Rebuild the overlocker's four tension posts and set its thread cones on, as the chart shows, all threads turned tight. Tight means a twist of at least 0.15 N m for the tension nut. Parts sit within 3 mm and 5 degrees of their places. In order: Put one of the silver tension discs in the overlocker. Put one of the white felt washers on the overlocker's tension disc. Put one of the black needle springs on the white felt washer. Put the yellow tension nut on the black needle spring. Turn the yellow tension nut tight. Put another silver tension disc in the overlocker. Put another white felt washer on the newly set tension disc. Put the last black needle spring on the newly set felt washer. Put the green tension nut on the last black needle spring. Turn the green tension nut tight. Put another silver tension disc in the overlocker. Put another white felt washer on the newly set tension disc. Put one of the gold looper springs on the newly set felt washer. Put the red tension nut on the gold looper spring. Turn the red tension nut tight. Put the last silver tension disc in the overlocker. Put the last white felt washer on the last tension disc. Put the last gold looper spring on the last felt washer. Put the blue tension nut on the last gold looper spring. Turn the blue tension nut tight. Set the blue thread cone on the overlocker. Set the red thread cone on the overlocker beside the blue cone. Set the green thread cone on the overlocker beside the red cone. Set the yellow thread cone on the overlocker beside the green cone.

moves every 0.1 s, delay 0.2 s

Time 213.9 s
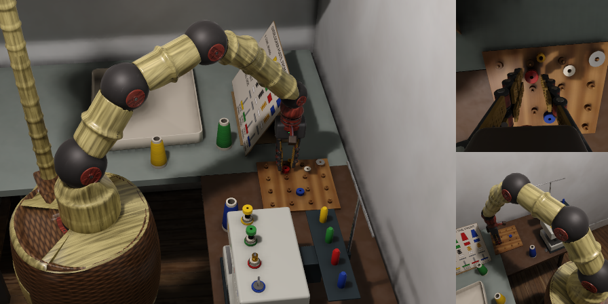C542 R551860633500600500600500505031e487718591

R500498498
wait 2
R499499500
R499501501
R499506500
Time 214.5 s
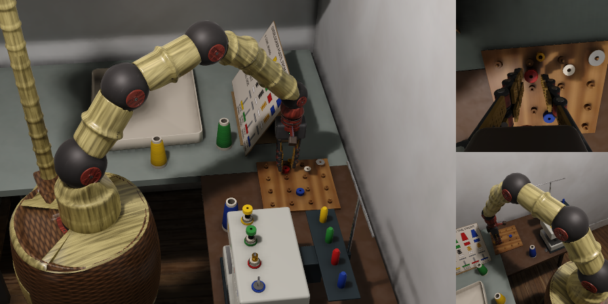C542 R551860633500600500600500505031e487718591

R499510499
R499509499
R500505499
hold
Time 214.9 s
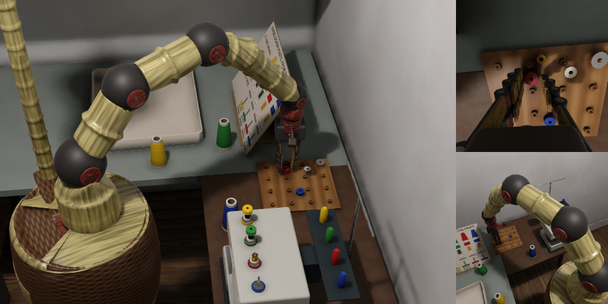C542 R551862633500600500600500505031e488720591

R499499498
R499498499500499500491
hold
hold
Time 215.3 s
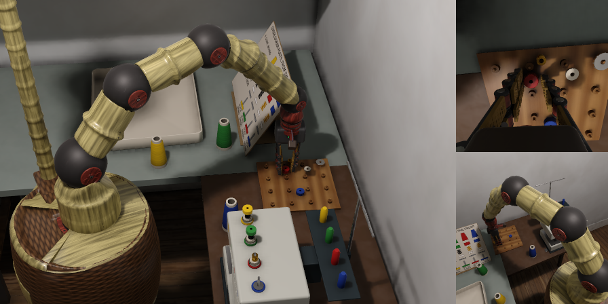C542 R551864633500600500600500505031e488721592

hold
hold
hold
hold
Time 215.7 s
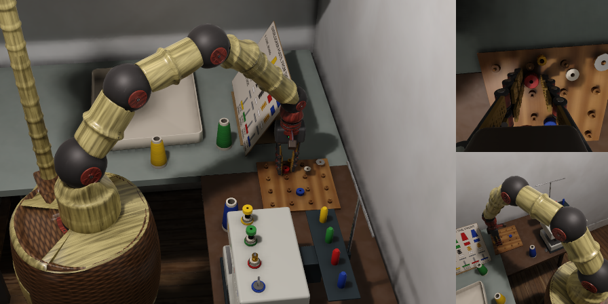C542 R551864633500600500600500506029e488721592

hold
R499498498500500500497
hold
hold
R499498498
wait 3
R499483499
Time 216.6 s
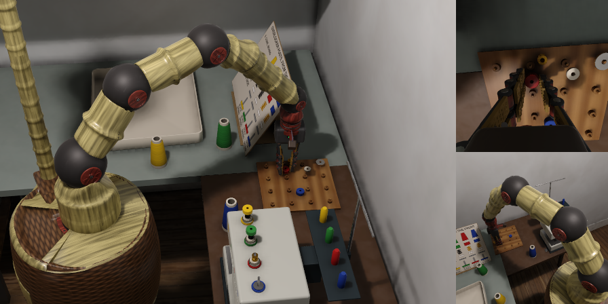C542 R551864633500600500600500506024e488721592

R499467499
R501449500
R500443499
R500439499
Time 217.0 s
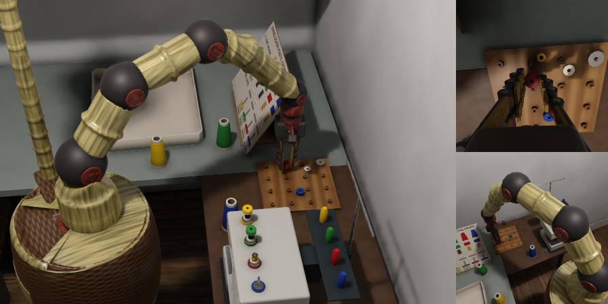C542 R551856633500600500600500506024e486717590

R499440496500500500500
R497448484500497500500
R493458468500494500500
R489468454500491501500
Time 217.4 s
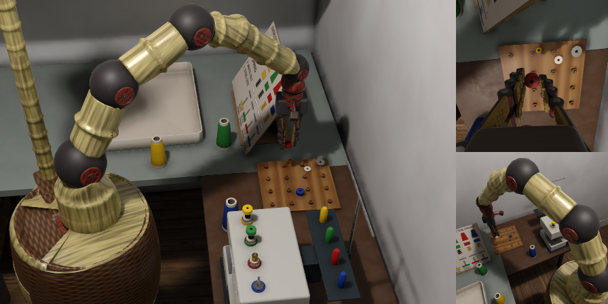C542 R551833632501600500600499506024e479704586

R487474448500490501500
R486478445500489501500
R487479445500489500500
R487479445499488500500
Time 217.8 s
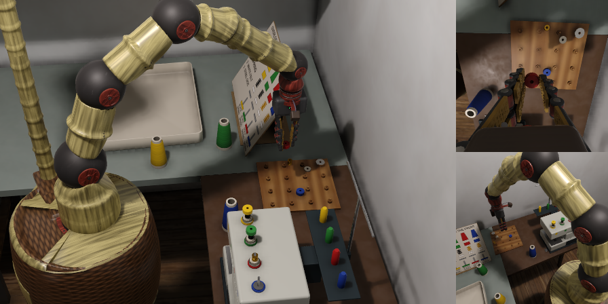C542 R546821614500600501598500518024e471692574

R487479445499488500500
R486479444499489501500
R487479444500489501500
R487479445499489500500
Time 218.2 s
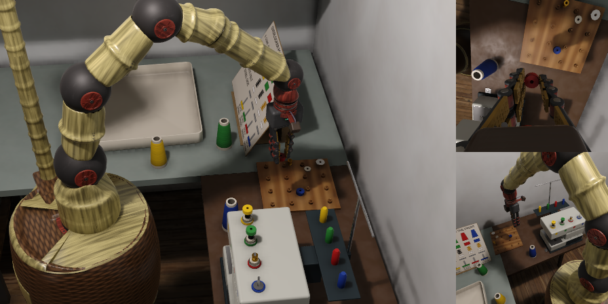C542 R541813592501600501594499534024e463683562

R487479445499489500500
R486479445499489500500
R486479445499489501500
R487479445499488501500
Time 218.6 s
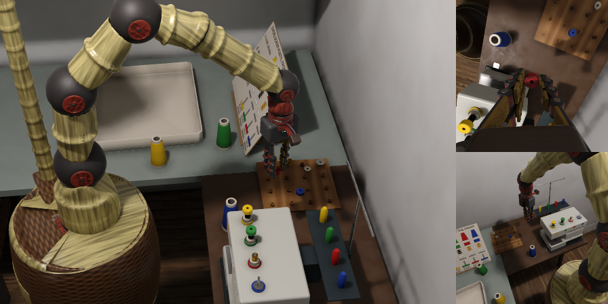C542 R536804570501600501588499548024e453676551

R488480445499488500500
R487483444499489500500
R486487443499489500500
R486492442499489500500
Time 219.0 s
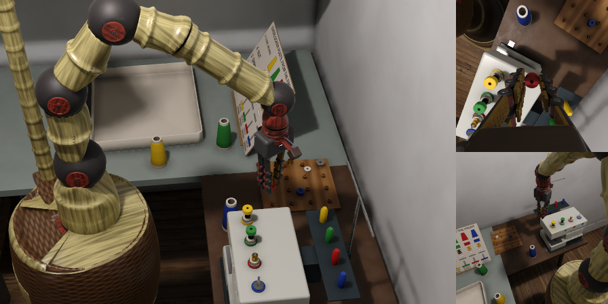C542 R531797548500600501579499561024e444671543

R486495442499488500500
R486497442499488500500
R486499442499489500500
R486501444499489500500
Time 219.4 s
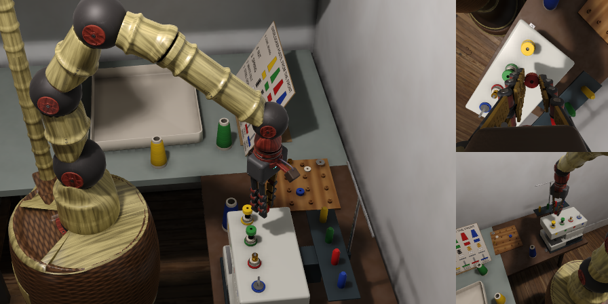C542 R526794524501600501568499573024e438670537

R487504448499490500500
R490512464499492500500
R494518482
R498514495
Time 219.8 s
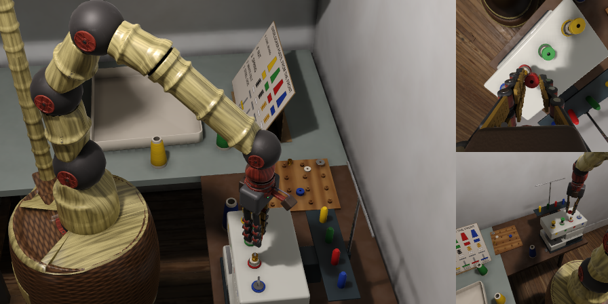C542 R521795503501600501557499582024e437670532

R499505499
hold
hold
hold
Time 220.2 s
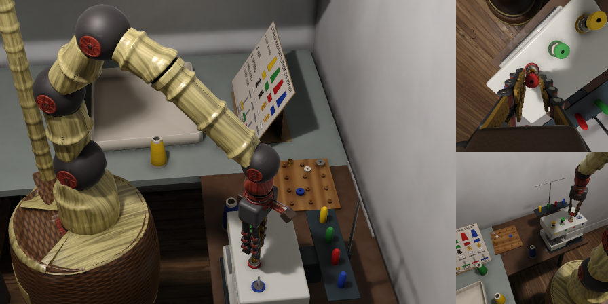C542 R520800500500600501555499583024e440671530

hold
R499499502
hold
hold
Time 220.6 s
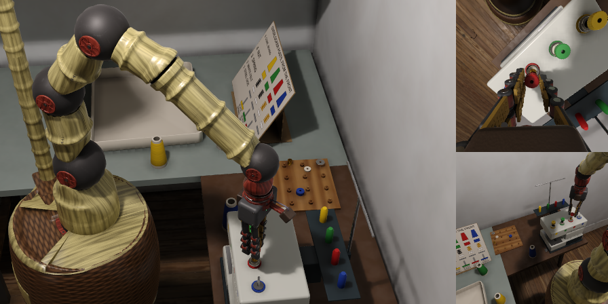C542 R520800500500600500555500583024e439671530

hold
R499499501
R499501501
R499504501
R498506500
